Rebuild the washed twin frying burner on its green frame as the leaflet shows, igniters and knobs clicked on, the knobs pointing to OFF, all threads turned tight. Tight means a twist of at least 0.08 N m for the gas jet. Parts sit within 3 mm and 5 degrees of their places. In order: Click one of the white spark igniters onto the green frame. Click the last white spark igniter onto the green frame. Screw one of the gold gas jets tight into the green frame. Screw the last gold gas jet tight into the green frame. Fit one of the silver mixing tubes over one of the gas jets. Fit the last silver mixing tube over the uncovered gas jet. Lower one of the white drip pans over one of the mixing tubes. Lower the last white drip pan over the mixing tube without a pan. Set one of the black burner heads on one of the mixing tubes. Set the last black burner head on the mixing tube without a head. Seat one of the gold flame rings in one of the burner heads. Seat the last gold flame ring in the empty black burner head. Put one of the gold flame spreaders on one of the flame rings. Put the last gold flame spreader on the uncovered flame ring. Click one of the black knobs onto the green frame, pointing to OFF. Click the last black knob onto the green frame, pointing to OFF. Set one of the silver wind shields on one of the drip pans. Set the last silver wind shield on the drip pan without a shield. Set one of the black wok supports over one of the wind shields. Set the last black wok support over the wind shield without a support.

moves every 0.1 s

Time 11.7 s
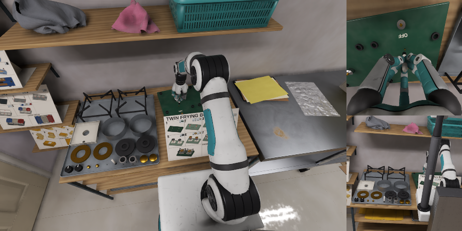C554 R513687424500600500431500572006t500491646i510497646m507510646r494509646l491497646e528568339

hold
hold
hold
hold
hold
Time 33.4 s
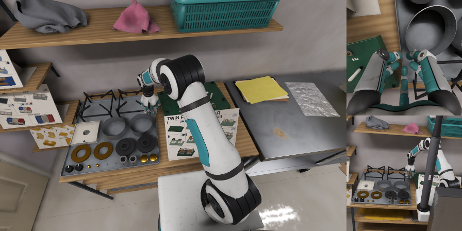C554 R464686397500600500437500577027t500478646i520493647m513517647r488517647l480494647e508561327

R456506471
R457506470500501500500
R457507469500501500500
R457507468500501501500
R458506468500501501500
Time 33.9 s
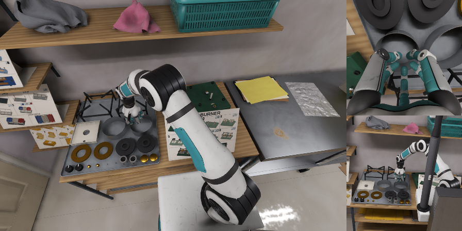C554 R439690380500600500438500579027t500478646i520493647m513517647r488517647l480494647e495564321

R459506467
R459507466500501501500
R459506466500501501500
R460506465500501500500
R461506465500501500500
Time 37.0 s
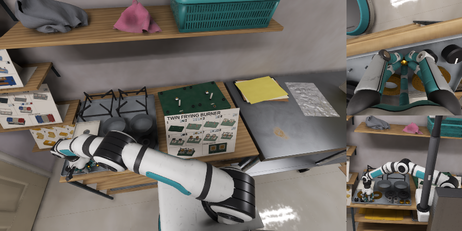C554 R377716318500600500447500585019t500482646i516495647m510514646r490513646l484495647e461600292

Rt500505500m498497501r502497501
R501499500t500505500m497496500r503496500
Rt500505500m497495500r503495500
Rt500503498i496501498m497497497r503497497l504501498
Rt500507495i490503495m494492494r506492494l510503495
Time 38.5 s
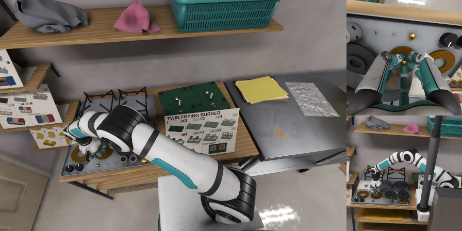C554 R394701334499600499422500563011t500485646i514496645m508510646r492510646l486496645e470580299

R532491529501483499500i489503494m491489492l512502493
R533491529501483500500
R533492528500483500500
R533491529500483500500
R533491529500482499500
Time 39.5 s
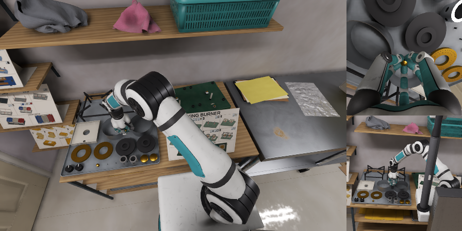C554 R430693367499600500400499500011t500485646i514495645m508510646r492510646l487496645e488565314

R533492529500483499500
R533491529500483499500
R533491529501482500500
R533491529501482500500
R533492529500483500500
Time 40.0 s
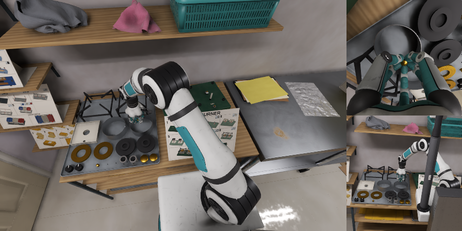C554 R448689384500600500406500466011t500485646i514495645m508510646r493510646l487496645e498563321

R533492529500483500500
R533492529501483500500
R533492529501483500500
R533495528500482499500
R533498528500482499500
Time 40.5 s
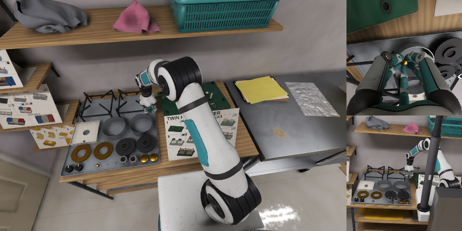C554 R465686400500600499423500437011t500485646i514495645m508510646r493510646l487496645e506563328

R533500529500483500500
R533501530501483500500
R533502529501482500500
R533501528500482500500
R533501528500483500500
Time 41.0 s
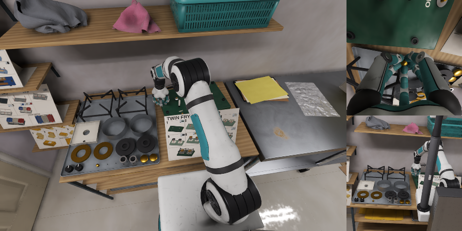C554 R483687417500600499448499414011t500485646i514495645m508510646r493510646l487496645e515569336

R533501529501483500500
R533502529501483500500
R533502528500482500500
R532501528500483500500
R530502527501484500500
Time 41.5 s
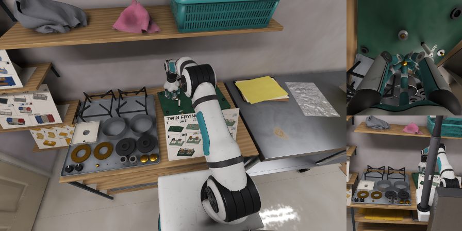C554 R501689433500600499479499402011t500485646i514495645m508510646r493510646l487496645e523579344

R526505522501486500500
R519510515501490500500
R511513509501494500500
R506512504
R503508501500499500500t500511494i487502493m491490492r509490492l513500493
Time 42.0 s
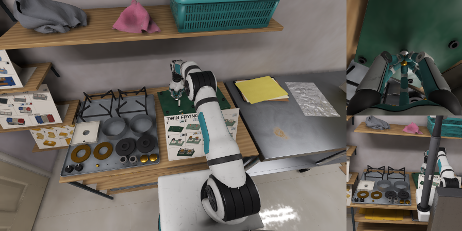C554 R508695440500600500493500400011t500485646i514495645m508510646r493510646l487495645e527589349

R502503500
hold
R501499498
hold
hold
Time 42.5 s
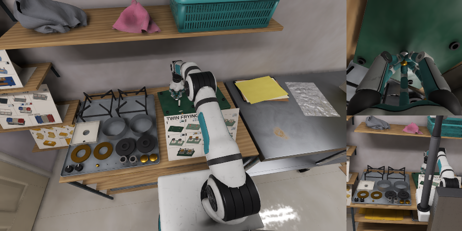C554 R508696440500600500493500400011t500485646i514495645m508510646r493510646l487495645e527590349

R501500499501500500500
R502501499
R502502498
R501503499
R501503499
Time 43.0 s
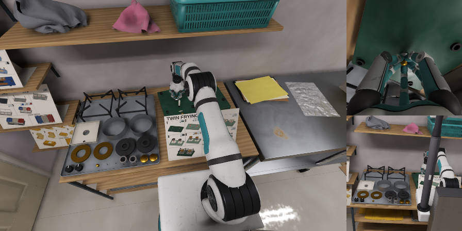C554 R508697440500600500493500400011t500485646i514495645m508510646r493510646l487495645e527590349

R501502499
hold
hold
R501499499500522500500t500513492i485503491m490488491r510489491l514502491
R501499499500543500500t500514492i484503491r510488491l515502491
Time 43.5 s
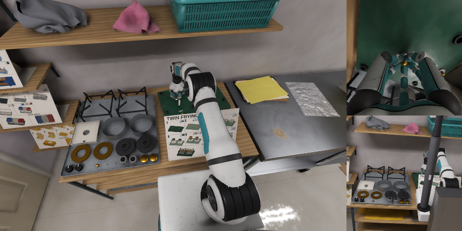C554 R508698440500600500470501404011t500485646i514495645m508510646r493510646l487495645e527590349

R502499499500549500500
R502499499500550500500
R502499499500550501500
R502499499500550501500
R502499498500550500500
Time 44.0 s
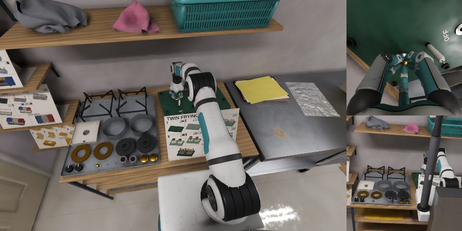C554 R508698440500600501405500470011t500486646i513495645m508511646r492510646l487496645e527591349

R502499498500550500500
R502499498500550500500
R502499498500550500500
R502499498500550501500
R502499498500550501500
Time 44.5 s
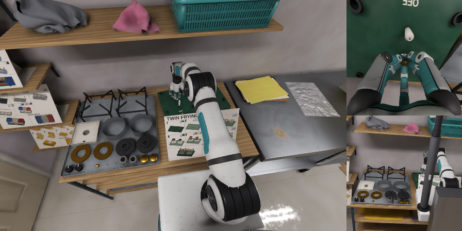C554 R508698440500600501421499561011t500486646i513495645m508511646r492510646l487496645e527590349

R502499498499550500500
R501499497499550500500
R501499497500550501500
R501499497500550501500m489487490r510487490
R501499497500550500500
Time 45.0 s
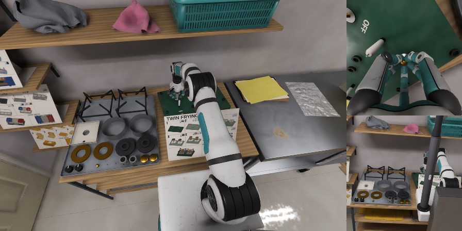C554 R508698440500600501505499600011t500486646i514495645m508511646r493511646l487496645e527591349

R501499497500550500500
R501499497500550501500
R501499498500550501500
R501499498500550500500
R501499498500550500500
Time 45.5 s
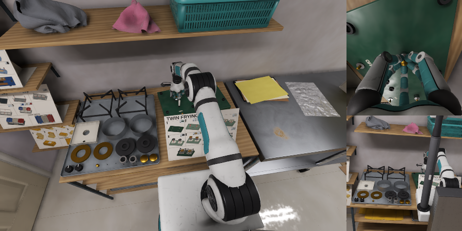C554 R508698440501600501585499553011t500486646i514495645m508511646r493510646l487496645e527591349

R500499498500550501500
R500499498500550501500
R500498498500550500500
R500498498500550500500
R500499498500550501500
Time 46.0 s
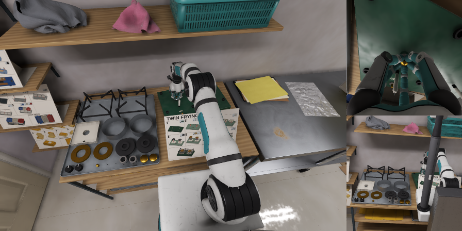C554 R508698440500600500592500460011t500486646i514495645m508511646r493510646l487496645e527591349

R501499498500550501500t500507496i491502495m494492495r506493495l508501496
R501498499500550500500t500501500i499500500m499499500r501499500l501500500
R501498499500545500500t500499500i501500500m500501500r500501500l499500500
R501499499500528500500m500501500r500501500
R501500499500506500500t500500499i501500499m500501499r499500499l500499499
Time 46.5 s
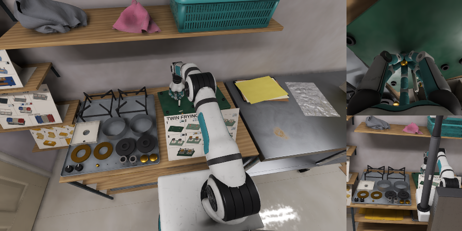C554 R508698440500600500542500409015t500484646i515495646m509512647r492512647l485496645e527591349

R501500499500479500500t500499499m500501499r499501499l499499499
R501499499500458500500t500497499i503499499m502503499r498502499l497498499
R501499499501450500500t500496500i503499500r498503500l497498500
R501499498501450500500t500498500l498499500
R501498499500450500500i501500501m502502500r498503500l499500501
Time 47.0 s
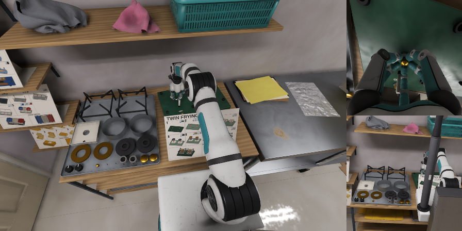C554 R508698440500600501595500468021t500481646i518494645m511515646r490515646l482494645e527590349

R501498499500450500500l499500501
R501499499500450500500t500499501i500500501m501502501l499500502
R501499499500450500500i501500501m500501501r499501501
R501499499500450500500l499500501
R502499499500450500500
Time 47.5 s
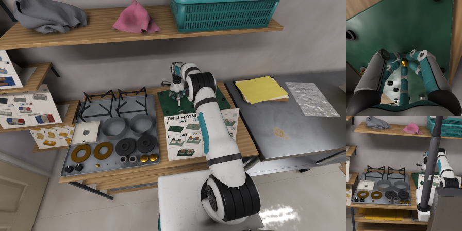C554 R508698440500600500580500560025t500480647i519494647m512517647r488517647l481494647e527591349

R502499499500450500500
R501499499500450500500
R501499499500449500500
R501499499500449500500
R501499499500450500500
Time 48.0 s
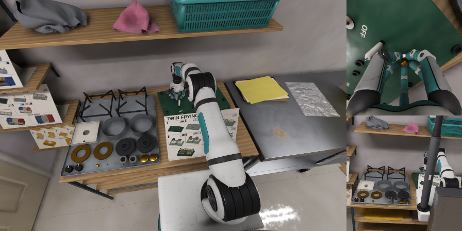C554 R508698440500600500495500600025t500479647i519494647m512516647r488517647l481494647e527591349

R501498499500450500500
R501498499500450500500
R501499499500450500500
R501499498500450500500
R501499498501450500500
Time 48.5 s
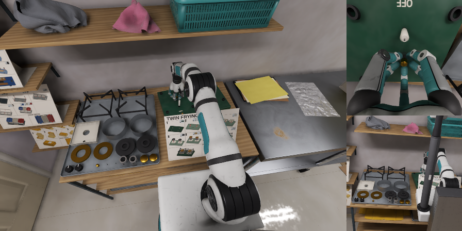C554 R508698440500600500415500553025t500480647i519494647m512516647r488517647l481494647e527591349

R501499499501450500500
R501499499500450499500
R501499499500450499500
R501499499500450500500
R502498499500450500500
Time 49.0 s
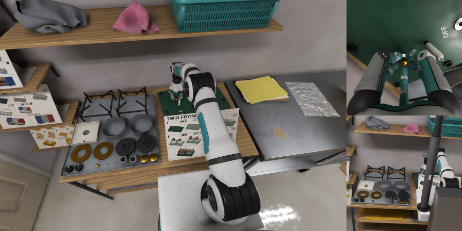C554 R508698440500600500408500460025t500480647i519494647m512516647r488517647l481494647e527591349

R502498499500450500500
R501499499500450500500
R501499499500450500500t500504500i496501500m498497500r502497500l503501500
R501499499500450500500t500505500i495501500m497496500r503495500l505502500
R501499499500456500500t500505500m497495500r503495500
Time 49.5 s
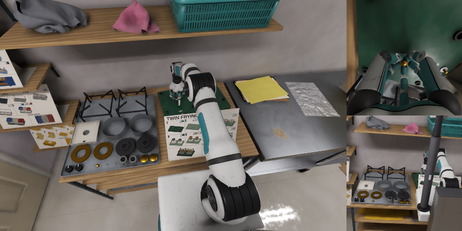C554 R508698440500600500480500402019t500483647i516495647m510514647r490514647l483495647e527591349

R501499499500477500500t500505500i495502500m497495500r504495500l505502500
R501499499500496500500t500502500i495502500m496495500r504495500l505502500
R501499498t500500499i499500499m496495499r501499499l501500499
Rt500505497i493502496m496494496r505494495l507502496
Rt500511494i487504491m492490491r509489491l513504491
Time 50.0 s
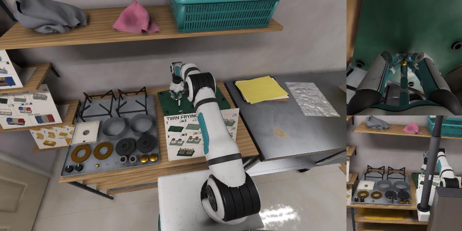C554 R508698440501600500490500400013t500484647i514495647m508510647r491511647l486495647e526591349

Rt500515492i481507488m489486488r512484488l519506488
hold
hold
R501497499i483506489
Rr511485489
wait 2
R501497499501522501500
R501497499501545501500
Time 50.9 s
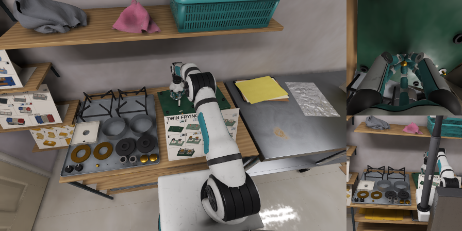C554 R508698440500600500467500406011t500486646i513496646m508510646r492511647l486496646e527591349

R502497499500552500500
R502497499500552500500
R502497499500552500500
R502497499500552501500i483505489l518503489
R502497498500552500500
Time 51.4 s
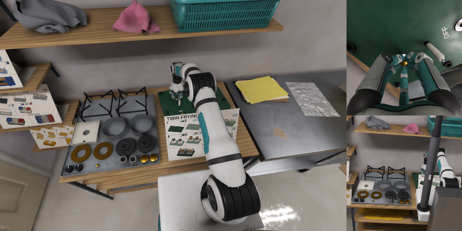C554 R508698440500600500403500477011t500486646i513496646m508510646r492511647l486496646e527591349

R502497498500552500500
R502497498500552500500
R502497498500552500500
R502497498500552500500
R502497498500552500500
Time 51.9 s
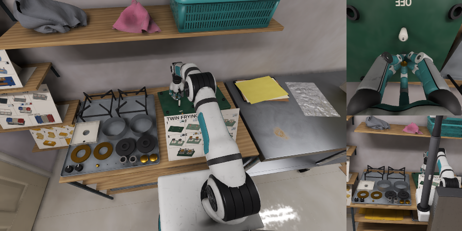C554 R508698440500600500428500570011t500486646i513495646m508510646r492511647l486496646e527591349

R502497498500552500500
R502496498500552500500
R502496498500552500500
R502497498500552501500
R502496498500552501500i483506490m489486489r511484488l518502489
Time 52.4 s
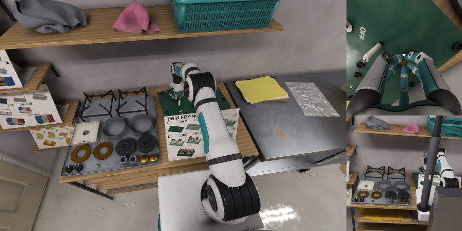C554 R508698440500600500520500598011t500486646i513495646m508510647r492511647l487496646e527591349

R502496498500552500500
R502497498500552500500
R501496497500552500500
R501496498500552500500
R501496498500552500500
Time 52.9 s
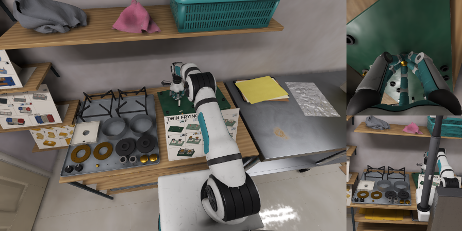C554 R509698440500600500594500535011t500486646i514495647m508510647r492511647l487496646e527591349

R501496498500552500500
R501496498500552500500
R501496498500552501500
R501496498500552501500t500512493i483506489r510485489l517502490
R501496498500552500500t500506497i492503496m494493496r505493496l508501496
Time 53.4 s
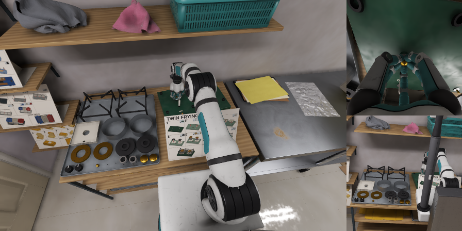C554 R509698439500600500580500440011t500486647i514495647m508510646r492510646l487496646e527591349

R501496498500552500500t500501500i500500501m500501500r500501500l500501500
R501496499500542500500t500499500i501500500l499500500
R501497499500522500500m500501499r499501499
R501499498500498500500i501500499m500501499l500499499
R501499499500472500500t500499499i501500499m501501499r499501499l500499499
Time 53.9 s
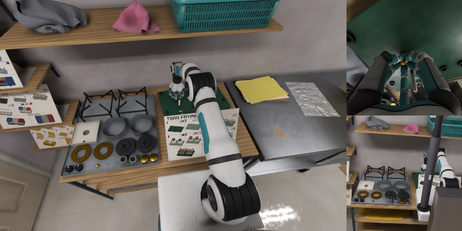C554 R508698440500600500552500414015t500483647i516495647m509512646r491512646l484495647e527591349

R501499499500455500500t500496499i505498499m503505500r497504500l496498499
R501499498500450500500t500495499l495498499
R501499498500449500500t500497500i503499500l496499500
R501499499500449500500
R501499499500450500500l500500501
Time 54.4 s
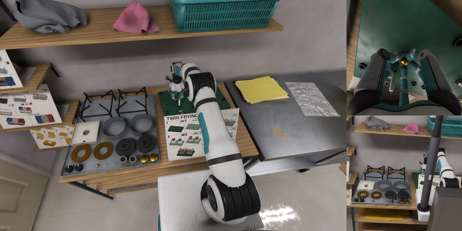C554 R508698440500600500600500494025t500479646i520493646m512516647r488516646l480494646e527591349

R502499499500450500500
R502499499500450500500
R501499499500450500500
R501499499500450500500
R501499499500450500500
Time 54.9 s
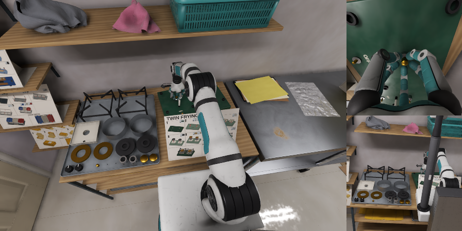C554 R508698440500600500562500578025t500479646i519494646m512516647r488516646l481494647e527591349

R501499499500450500500
R501499499500450500500
R501499499500450500500
R501499499500450500500
R501498499500450500500
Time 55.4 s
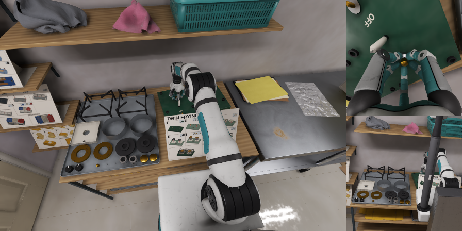C554 R508698440500600500470500596025t500479646i519494646m512516647r488516646l481494647e527591349

R501498499500450500500
R501499499500450500500
R502499499500450500500
R502499499500450500500
R501499498500450500500
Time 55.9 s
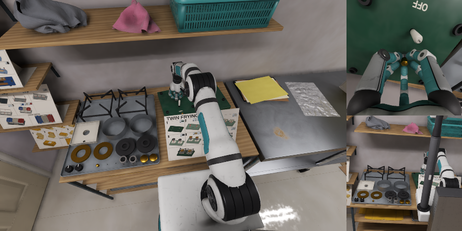C554 R509698440500600500405500530025t500479646i519494646m512516647r488516646l481494647e527591349

R501499498501449500500
R501498499501449500500
R501498499500450499500
R501499499500450499500
R501499499500450500500
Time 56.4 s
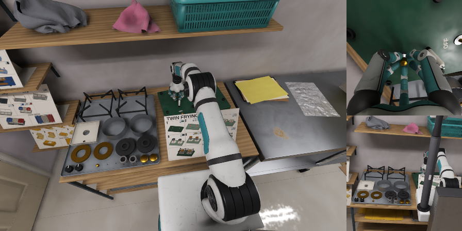C554 R508698440500600500422500438025t500479646i519494646m512516647r488516646l481494647e527591349

R501499499500450500500t500501500i499500500m499499500l501500500
R501499499500450500500t500504500i496501500m497497500r503497500l505501500
R501499499500450500500t500505500m497496500r503496500l505502500
R501499499500463500500t500505500i495502500m497496500l505502500
Rt500505500i495502500m497496500r503496500l505502500
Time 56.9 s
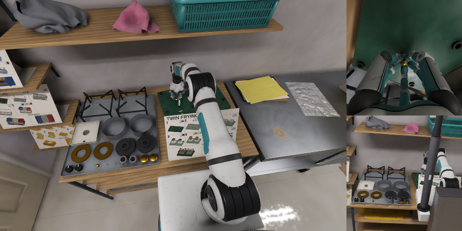C554 R508698440500600500491500400016t500484647i515495647m509513647r491513647l485495647e527591349

Rt500499500i495502500m497496500r503496500l506502500
Rt500499500i499500500m497495500r500499500l501500500
Rt500504498i495502497m497496497r503496497l506502496
Rt500510496i488504493m493491493r507490493l513504492
Rt500515493i482506489m489486488r511485489l519507488
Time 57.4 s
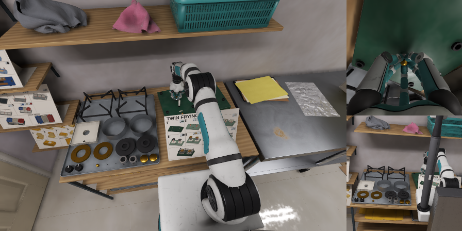C554 R508698440500600500491500400012t500485647i514495647m508511647r492511646l487495647e527591349

Rt500514492i482506488m489485488r511485488l519507487
R502498498500504500500t500516491i479507486m487482486r513482486l522507485
R502498498500523501500t500522486i471510478m483476478r517476478l530509477
R501498499500542501500t500523484i471511476m482475476r518475477l531510475
R501498499500551500500
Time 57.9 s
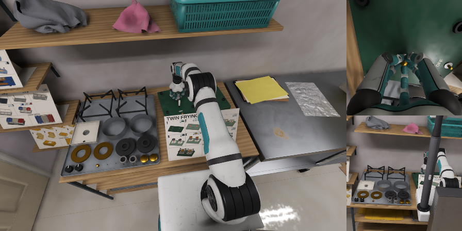C554 R508698440500600500450500414010t500486646i512495646m507510646r493511646l487496647e527591349

R501497499500553500500m482476477
R501497498500552500500
R502497498500552500500
R502497499500552500500i472511478m483475477r515473477l531508476
R502497499500552500500
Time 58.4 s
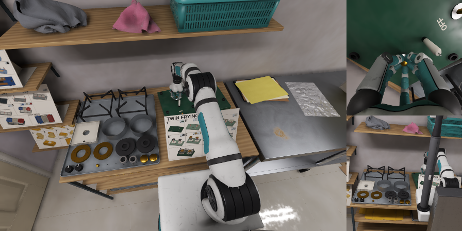C554 R508698440500600500400500497010t500487646i512496646m507510646r494512646l487496647e527591349

R502497498500552500500
R502497498500552500500
R502497499500552500500
R502497498500552500500
R502497498500552500500m484474477r514473477l531510476
